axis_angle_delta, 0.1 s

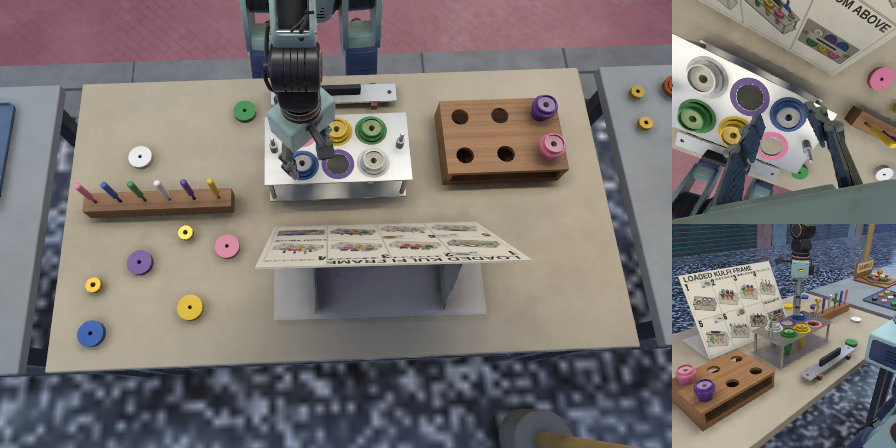R 479 -14 145, 0 1 -100, 66 -75 -1, 63. Base. Camera 907 18 1022, -32 2 -95, 4 100 1

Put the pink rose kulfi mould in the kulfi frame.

position: 2.3 3.7 1.0; rotation: -0.07 0.00 -1.00 4.8; gripper: 7.1
base: 0.0 0.0 0.0
